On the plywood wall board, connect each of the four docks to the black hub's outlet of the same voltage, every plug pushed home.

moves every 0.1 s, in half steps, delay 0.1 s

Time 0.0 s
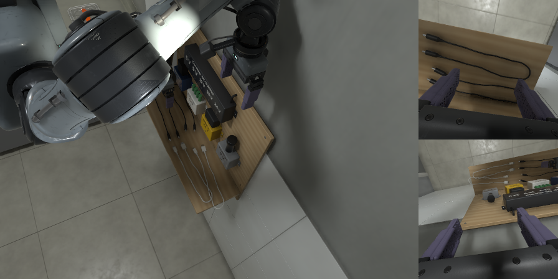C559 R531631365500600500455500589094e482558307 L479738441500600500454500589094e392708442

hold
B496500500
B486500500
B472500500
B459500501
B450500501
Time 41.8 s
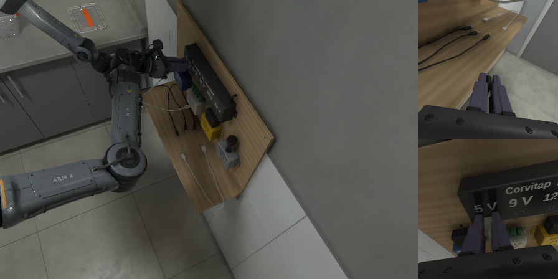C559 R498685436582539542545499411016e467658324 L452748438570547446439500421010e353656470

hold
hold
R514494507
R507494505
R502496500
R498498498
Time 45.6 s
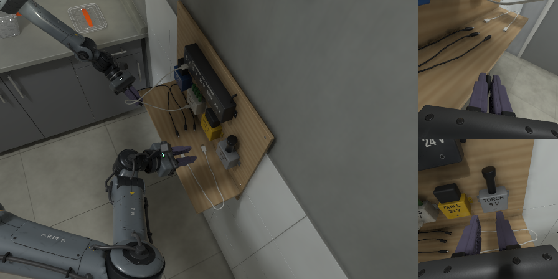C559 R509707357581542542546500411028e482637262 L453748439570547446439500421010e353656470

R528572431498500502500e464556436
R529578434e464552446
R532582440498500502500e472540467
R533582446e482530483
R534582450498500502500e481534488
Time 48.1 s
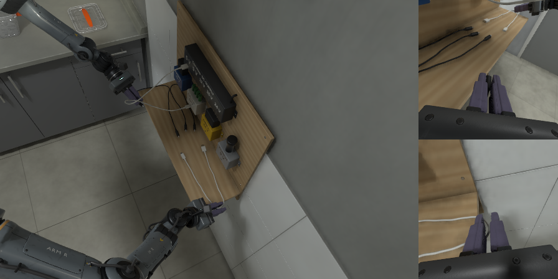C559 R540758333579547540545500411013e471665260 L453748439570547446439500421010e353656471

hold
R500500500500500502487
hold
R500500500500500500500
hold
R502498500
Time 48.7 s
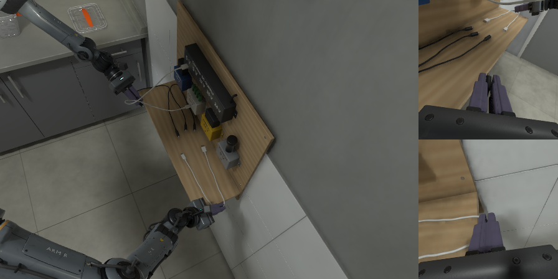C559 R540758333579547540545500411002e471665259 L453748439570547446439500421010e353656471

R513488495
R526478488
R543478483
R557486480
R567490479
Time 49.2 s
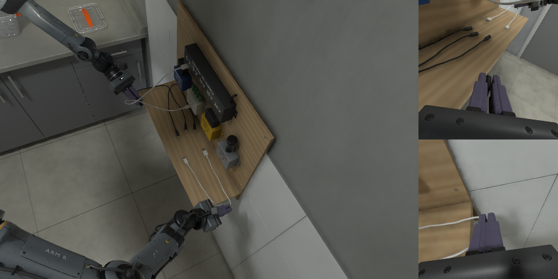C559 R548754330579547540545500411002e472663258 L453748439570547446439500421010e353656471

R571490477e508492517 L498500498500498500500
R554492468 L482500483500490500500
R532494458498502500500 L464500465500482500500
R499500447500506500500 L446500448500474500500e447498503
R479500439500510500500 L444498438500468498500e449504499
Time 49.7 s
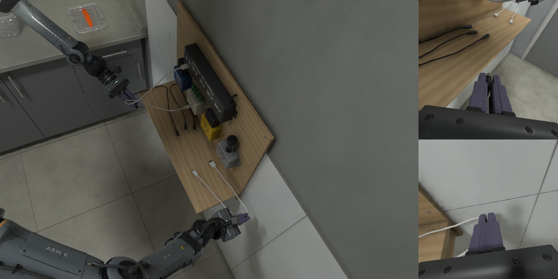C559 R561752322579547539544500410002e473661259 L448748434574547453446500416010e348656471

R458502439500510500500 L460498429500466498500e466516493
R445502442500510500500 L483496422500466500500
R436502450500514498500 L509494416500466500500
R432502459500518498500 L526494413500466500500
R425504467500518500500 L534494413500468500500
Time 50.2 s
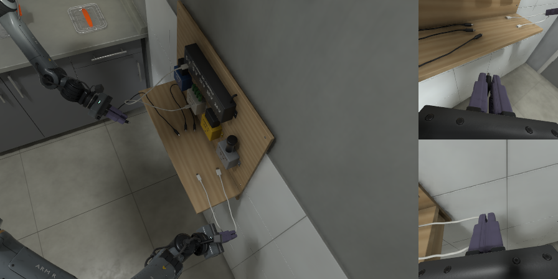C559 R547753306583547529533500406002e469658246 L442747413586547479476500403010e342662468

R421502474500518500500e488502480 L539492416500468500500
R418504479500520500500e490508490 L547488424500466500500
R420504480500520500500e489516496 L556484435502468500500
R419504487500520498500e491522506 L567478449502470500500
R421504496500518498500 L575474459500472500500
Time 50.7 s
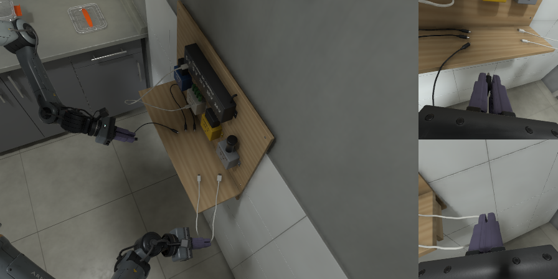C559 R525753299587548514516500401002e465659240 L455744392588547505506500400010e355683452

R426508508500518500500 L584470472500474500500
R430508515500518500500e490552539 L591468478500474500500
R432508525500516498500e479568545 L595466486500474500500
R437510530500516498500e457582540 L589470493502476500500
R451510531500512500500e428584509 L570478501502482500500
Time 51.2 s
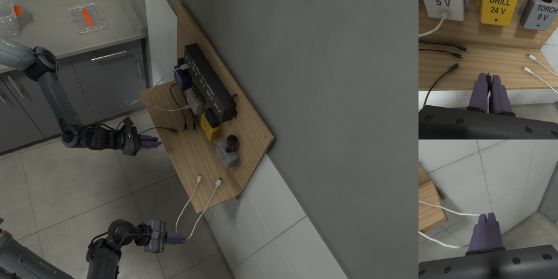C559 R503755304588548498498500400002e459676250 L482734385583547529533500406010e379693428

R470508521500506500500e415572487 L550486506500490500500
R482504510500504498500e426554487 L540490506500494500500
R484502512e436544497 L540490506500496498500
R480504523502504498500e430548507 L552488511500494498500
R470510533502506498500e411560523 L572488521500492500500
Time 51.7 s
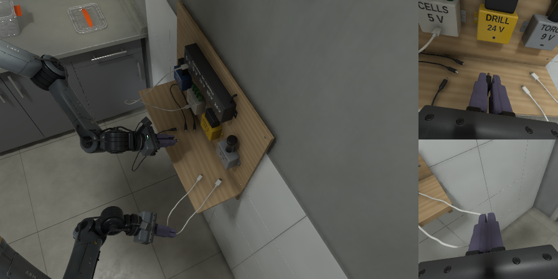C559 R497757309588548494493500400002e439691248 L495731387581546536540500408010e387692421

R463512539500508498500e404560537 L577488526500490500500
R467510536500508500500e415550543 L562490523500492500500
R475508526500506500500e440532533 L540492516500496500500
R486504513e471514518 L518498506
hold
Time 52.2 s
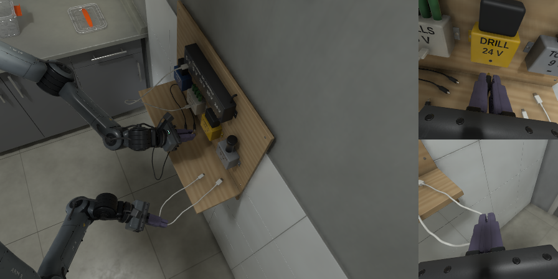C559 R489759317587547489487500401002e421702256 L509729392579547540546500411010e393690415

hold
hold
hold
hold
hold
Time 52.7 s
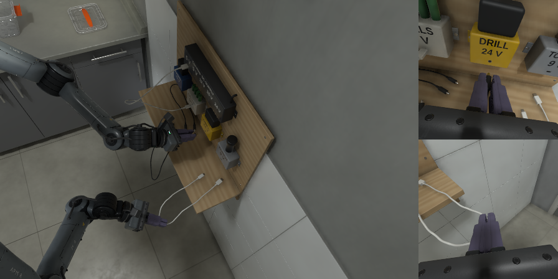C559 R489759317587547489487500401002e420702257 L509729392579546540545500411010e394689414

hold
hold
hold
hold
hold
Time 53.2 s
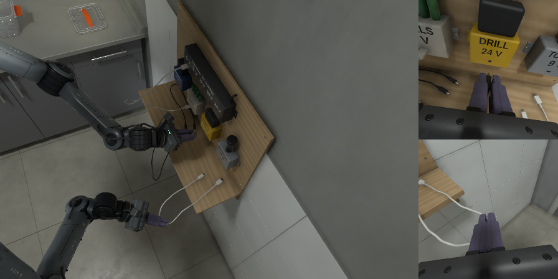C559 R489759317587547489487500401002e420702257 L509729392579546540545500411010e394689414

L516498509498498500500
L530498516498496500500
L530496516500496500500
L521498510
L514500507
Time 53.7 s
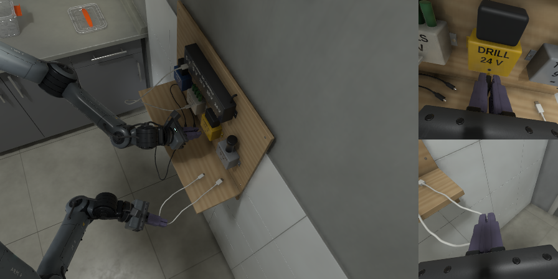C559 R489759317587547489487500401002e420702257 L515729395578547542548500412010e396688412

L512500508
L511498506
L512496508
L514494509500500500500
L519492510
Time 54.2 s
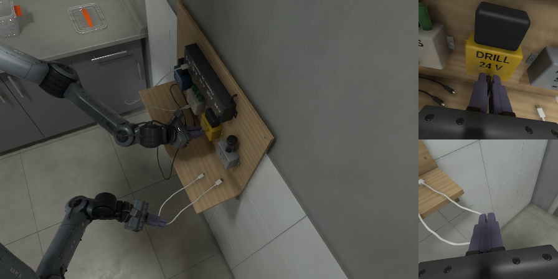C559 R489760317587547489487500401002e420702257 L517729396577548542547500412011e397687411

L521490512
L523488513
hold
L517488511
hold
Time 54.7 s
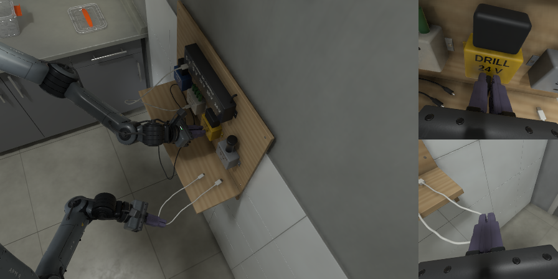C559 R488760316587547489487500401002e420702257 L518729396577549541547500412011e398687411

hold
hold
L512490508
L505492505
L500496500
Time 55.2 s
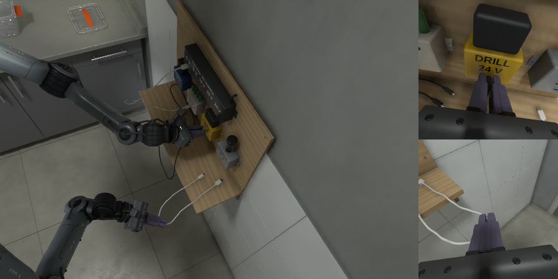C559 R489760316587547489487500401002e420702257 L518729396577549541547500412011e398687411

L496498499
L495500497
hold
hold
hold
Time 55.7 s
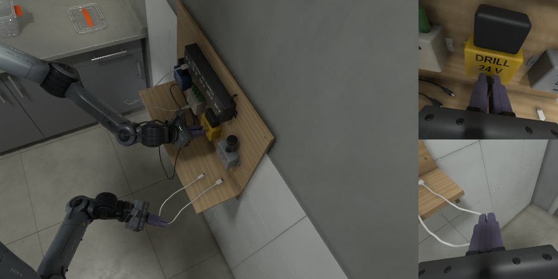C559 R489759317587547489487500401002e420702257 L518729396578547542547500412010e398687411

hold
hold
L495500497500500500512
hold
hold
hold
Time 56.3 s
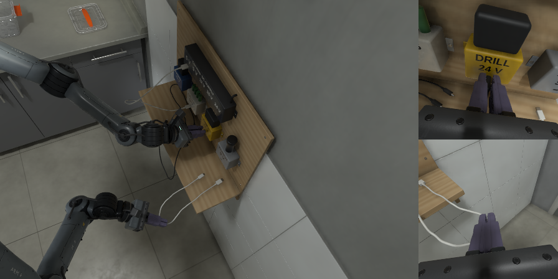C559 R489759317587547489487500401002e420702257 L518729396578547542547500412011e398687411

L496500499
hold
L493494497
L482480492
L468464484
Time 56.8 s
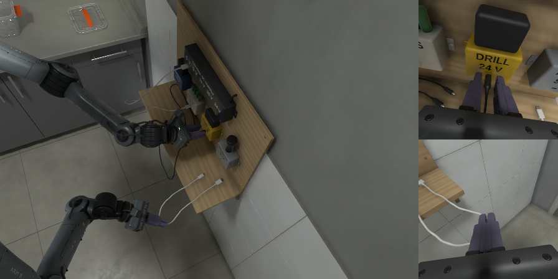C559 R489759317587547489487500401002e420702257 L516728395578547542547500412023e397687413

L457456479
L447462481500494500500
L435482492500482500500
L428502499500472500500
L429514505500468502500e557450490
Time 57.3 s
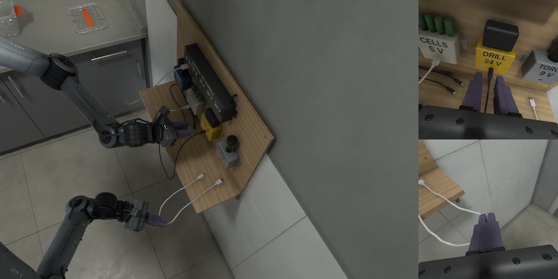C559 R489759317587547489487500401002e420702257 L504719392575547546552500415023e397685418

L432520508500466502500e577424486
L436524516500464500500e578410483
L438530524502462500500e558428483
L444544535502462502500e518480488
L451562539500462502500e484528493
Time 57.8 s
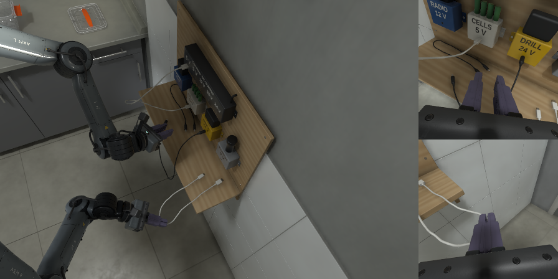C559 R489759317588547489487500401002e420702257 L485726394558547566575499434023e414667415

L462578541500464500500e461558490
L472582543500468500500e453568479
L479568535498474500500
L483550526498482500500
L493526514500492500500
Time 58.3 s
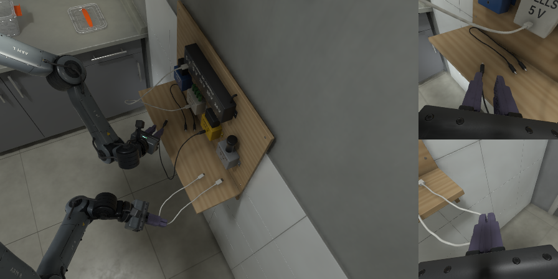C559 R489759317587547489487500401002e420702257 L475745405534547581592500461023e405680411

hold
hold
hold
L508508519
L516516537
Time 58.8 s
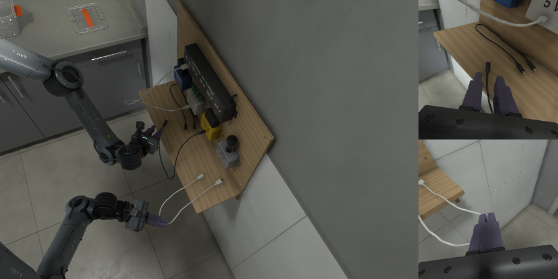C559 R489759317587547489487500401002e420702257 L475748407532547582593500464023e403683409

L517520550
L517520552
L515520542
L513516530
L508514519
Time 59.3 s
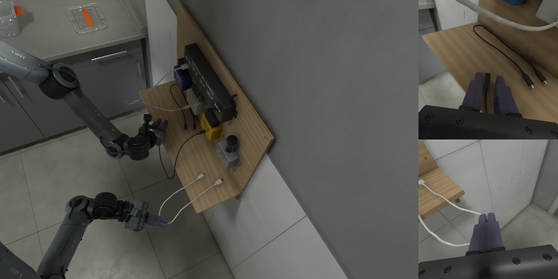C559 R489759317587547489487500401002e420702257 L479754420531547583594500465023e398687409

L505514513
L504514509
L504514509
L503508505
hold
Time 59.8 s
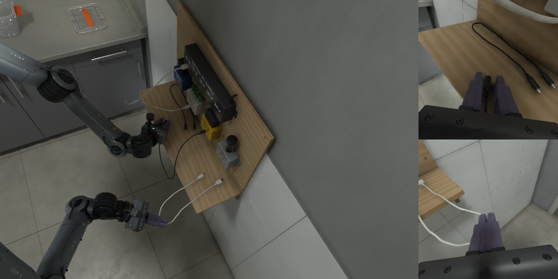C559 R489759317587547489487500401002e420702257 L481757423531547583594500465023e397689408

hold
L500500500500500500477
hold
hold
hold
hold
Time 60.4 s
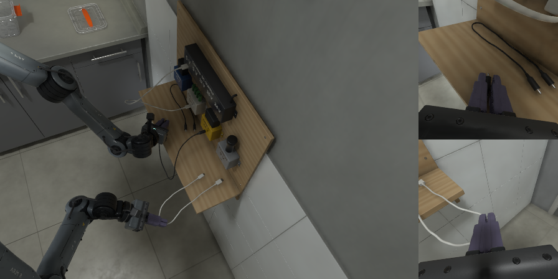C559 R489759317587547489487500401002e420702257 L481757423531547582593500464011e397689408

hold
L500498498
L496486489
L493472477
L490464461
L489460449
L491454439500504500500
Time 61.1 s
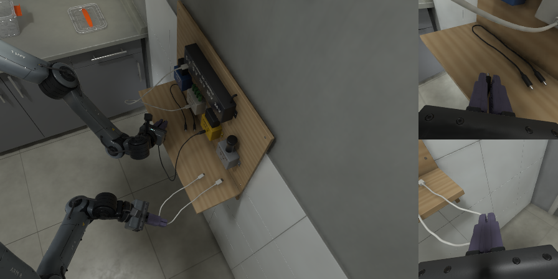C559 R489759317587547489487500401002e420702257 L479752418532547582593500464010e399687410

L495448438500512500500e537460508
L504446450500522500500
L512446461502532500500
L514446468502536500500
L516446468500536502500
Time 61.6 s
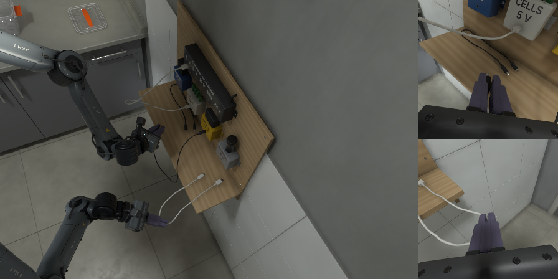C559 R489759317587547489487500401002e420702257 L479738403545547576586499449010e407676416

L517444466500536500500
L517444466500536500500
L519442465500534500500
L523436464500532498500
L531426463502524498500
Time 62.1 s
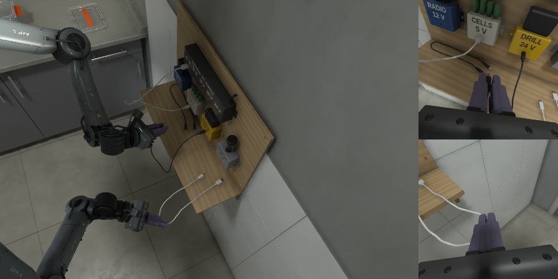C559 R489759317587547489488500401002e420702257 L483723394568547556564500423010e410665428

L537418463503516495500
L541414463503512495500
L543414464501512496500
L549418469502512498500
L557426478502510498500
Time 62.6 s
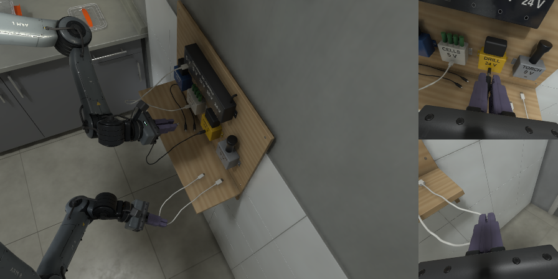C559 R489759317587547489487500401002e420702257 L493700383578544545550500414010e412659430

L569440489500506500500
L576456502497504503500
L567472508497502505500
L549484510499500504500e498530462
L526494507
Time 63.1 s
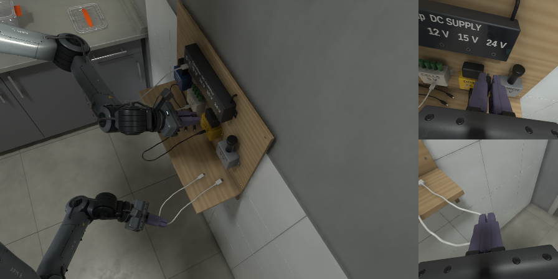C559 R489759317587547489487500401002e420702257 L511686381579546541546500411010e410669422

hold
L500500500
hold
L504500501
L516500509
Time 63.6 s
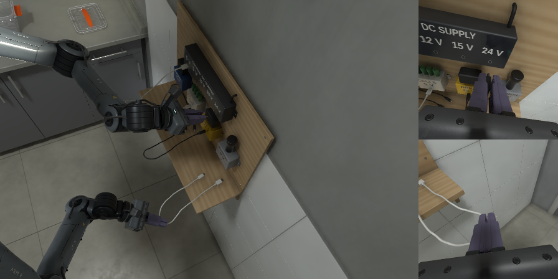C559 R489759317587547489487500401002e420702257 L515685382578547541546500411010e410671419

L530500514498498500500
L527500513
L520500508
L514500507
L512500508
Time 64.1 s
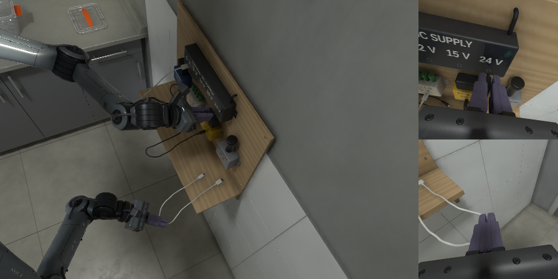C559 R489759317587547489487500401002e420702257 L521685385578548541547500412010e410672416

L511498506
L513498505
L516496507
L518494508
L521494510
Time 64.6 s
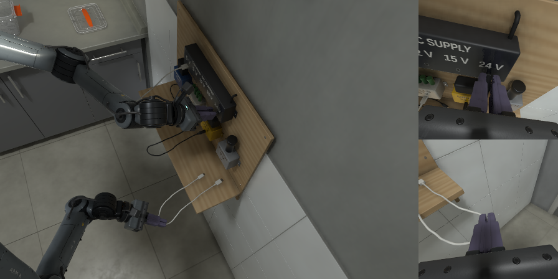C559 R489760317587547489487500401002e420702257 L523685386577548541547500412010e411672414

L523492511
L518492508
hold
hold
L511494506
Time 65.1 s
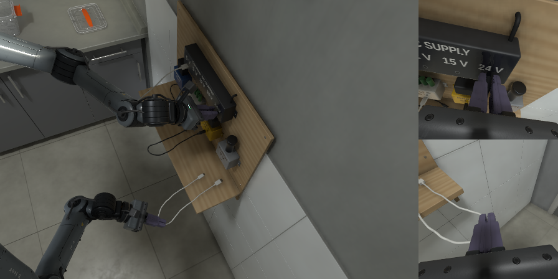C559 R488760317587547489487500401002e420702257 L524685387577549541547500412011e411672413

L507496503
L502498500
L497500497
L495500497
hold
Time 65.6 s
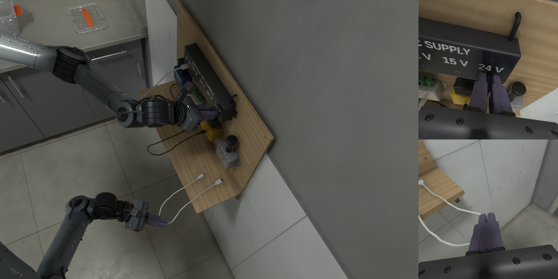C559 R489759317587547489487500401002e420702257 L524685387578548541547500412011e410673414

hold
L495500497500500500512
hold
hold
hold
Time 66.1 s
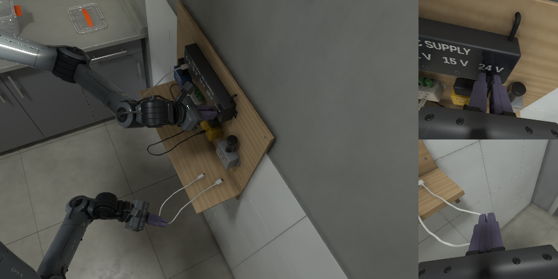C559 R489759317587547489487500401002e420702257 L523685386578547541546500411019e410673415

hold
L502498500
L495490495
L481476490
L468462484
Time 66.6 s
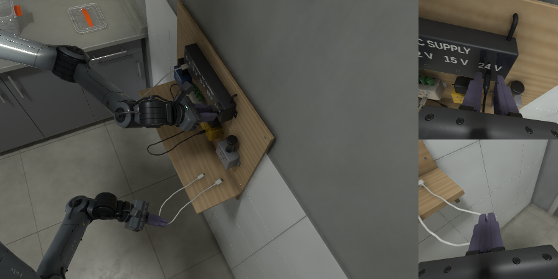C559 R489759317587547489487500401002e420702257 L522683385578547541546500411023e410672415

L459450480
L450448494500500498500
L443458518501502496500
L438472546503504495500
L437484569505506493500
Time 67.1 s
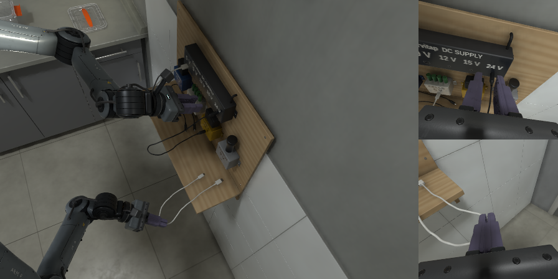C559 R489759317587547489488500401002e420702257 L509671386580545540545499411023e411665426

L435490579505508493500e435498590
L436494583505508493500e424506582
L438496583504508491500e410516575
L438496585504508491500
L440502582503506493500e376552543
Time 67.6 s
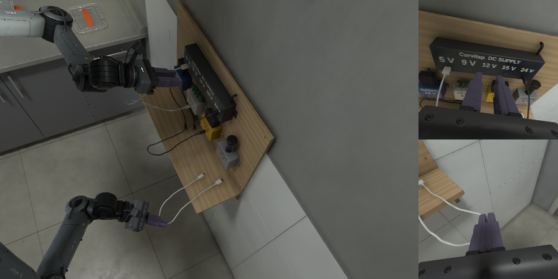C559 R489759317587547489488500401002e420702257 L491668407586537535538499407023e392665449

L445512579502506498500e363566519
L450520580500506500500e359568500
L451526584498506502500e366556488
L449530589499506504500e382538484
L449532589501506504500e397512496
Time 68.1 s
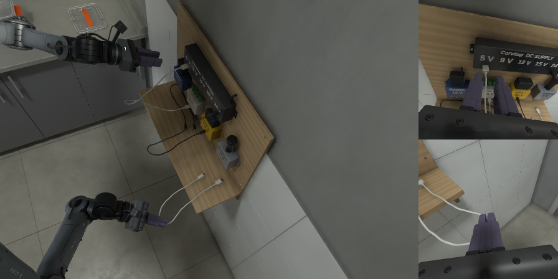C559 R489759317587547489488500401002e420702257 L477673430588537530533499406023e356682454

L449532587501506504500e409484513
L451530586499506504500e416462528
L456536581499506504500e426456526
L466548571499504504500
L483564555498500502500
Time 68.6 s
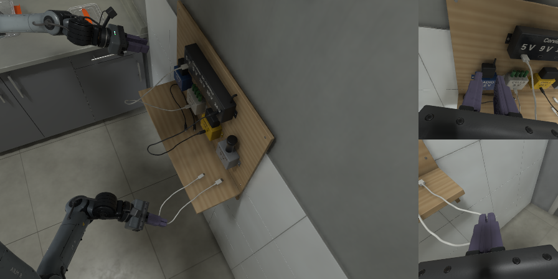C559 R489759317587547489488500401002e420702257 L464683453588540525527500404023e330677457

L500580539498494502500
L510594527498490502500
L515600521498490502500
L516602519499490504500
L518602519501490504500
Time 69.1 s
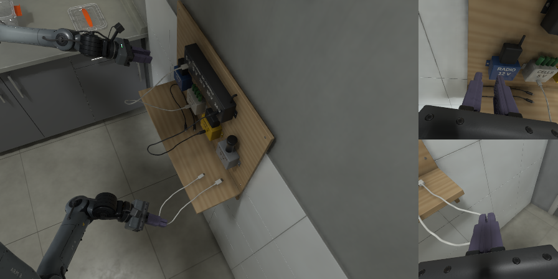C559 R489759317587547489487500401002e420702257 L465707463585543529533499406023e327681453

L518602519500490502500
L516604519498490502500
L516602519498490502500
L516598517498490502500
L516588515499492504500
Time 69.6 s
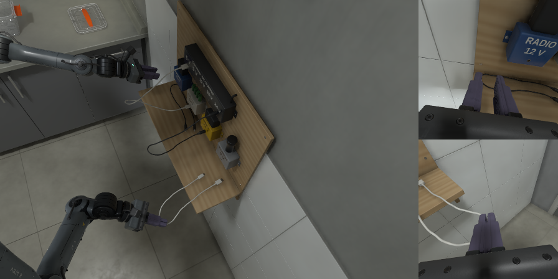C559 R489759317587547489487500401002e420702257 L470736468581545537542499409023e336691444

L513568512500494502500
L506544509500496502500
hold
L500504500
L500500500
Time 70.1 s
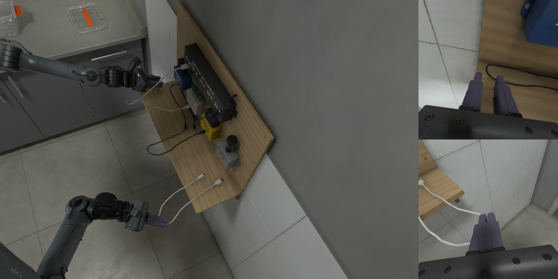C559 R489759317587547489487500401002e420702257 L472748470579547540545500411023e343695439

L500500500
L508502507500498500496
L526510515
L542516522
L549516526
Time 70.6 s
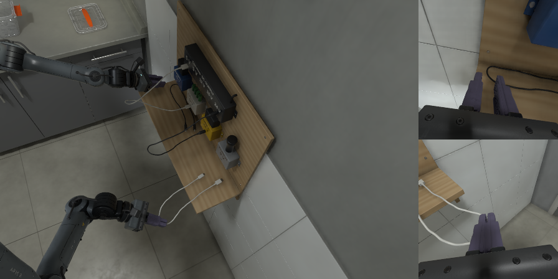C559 R489759317587547489487500401002e420702257 L476750472578547541546500411019e346695439

L544516525
L535516519
L523516513
L516514507
L511514506
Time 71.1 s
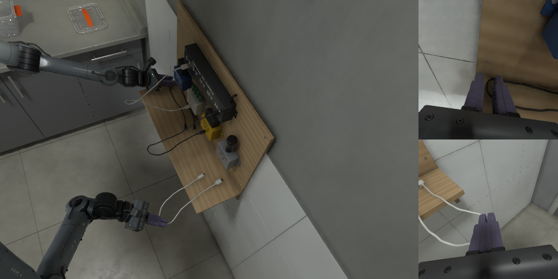C559 R489759317587547489487500401002e420702257 L485755478578547541546500411019e360694437

L509516504
L507512505
hold
hold
hold
L500500500500500500481
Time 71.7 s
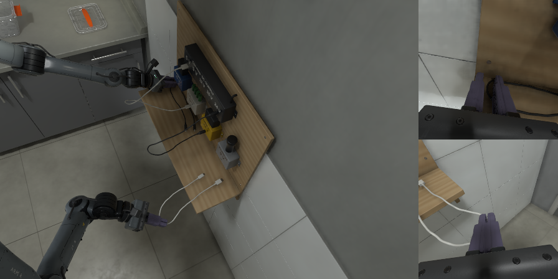C559 R489759317587547489487500401002e420702257 L487757479578547541546500411019e364694436

hold
hold
hold
hold
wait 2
L494492511
